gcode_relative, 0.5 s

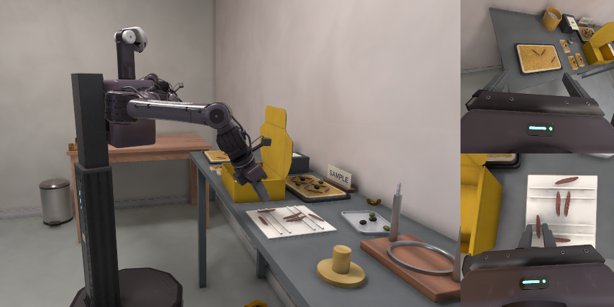R 201 -711 64, 50 -12 -86, -23 -97 0, 21. L 469 225 233, 42 -66 -62, -65 -70 31, 110. Base. Camera -441 -1415 394, 58 79 -21, 81 -59 1

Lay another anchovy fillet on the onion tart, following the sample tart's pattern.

T1 G91 G1 X12.4 Y-3.5 Z-26.5 A-0.1 B-0.5 C-0.9 S21.0
T2 G91 G1 X0.5 Y0.2 Z-0.2
